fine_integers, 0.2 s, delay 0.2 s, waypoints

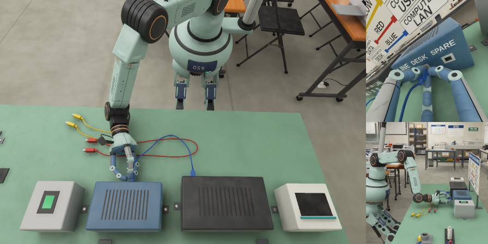R 608 -287 48, 95 28 -11, 2 -42 -91, 11, tips 0 -15 146, 10 6 145, -13 8 146. Base. Camera 806 -148 713, -53 6 -85, 2 100 6
60761,-28712,4767,-16818,7694,-12478,1133,0,-1463,14611,991,578,14456,-1257,797,14641,0,0,0

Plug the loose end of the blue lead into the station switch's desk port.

61288,-28464,4620,-17076,7986,-12271,2154,0,1272,12897,-1801,-1012,12267,1896,-1329,11705,-29,-39,2
